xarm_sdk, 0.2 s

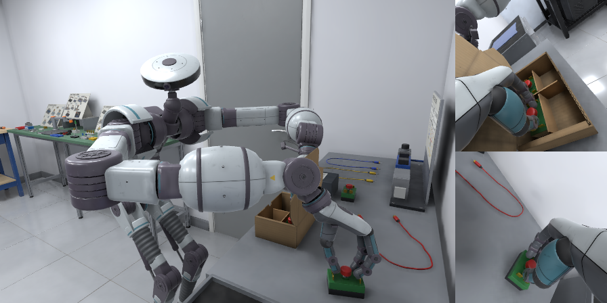R 906 -251 962, 6 -12 -99, 89 45 0, 24, tips 21 36 153, 30 80 154, 6 80 154. L 715 -7 969, 11 1 -99, -13 99 -1, 14, tips 21 -38 153, 31 -74 154, 6 -71 154. Base. Camera 997 -856 1403, -54 80 -26, 83 55 -5
right.set_servo_cartesian([905.9, -251.3, 961.6, 180.0, 7.9, 116.5])
right.set_gripper_position(169)
right.move_thumb(21.4, 35.7, 153.0)
right.move_index(30.1, 79.6, 154.3)
right.move_middle(5.5, 79.9, 154.2)
left.set_servo_cartesian([714.6, -7.4, 968.5, -179.5, 6.3, -172.8])
left.set_gripper_position(100)
left.move_thumb(21.3, -38.2, 152.8)
left.move_index(30.6, -73.6, 154.4)
left.move_middle(5.7, -71.5, 154.3)
base.move(0.0, 0.0, 0.0)

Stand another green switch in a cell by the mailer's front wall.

right.set_servo_cartesian([905.9, -251.5, 959.6, 180.1, 7.8, 116.6])
right.set_gripper_position(141)
right.move_thumb(21.6, 35.2, 153.1)
right.move_index(30.1, 75.5, 154.3)
right.move_middle(5.5, 74.9, 154.2)
left.set_servo_cartesian([714.6, -7.3, 963.2, -179.5, 6.3, -172.8])
left.set_gripper_position(2)
left.move_thumb(21.8, -39.7, 152.3)
left.move_index(30.6, -72.6, 153.9)
left.move_middle(5.7, -71.5, 153.8)
base.move(0.1, 0.0, 0.0)
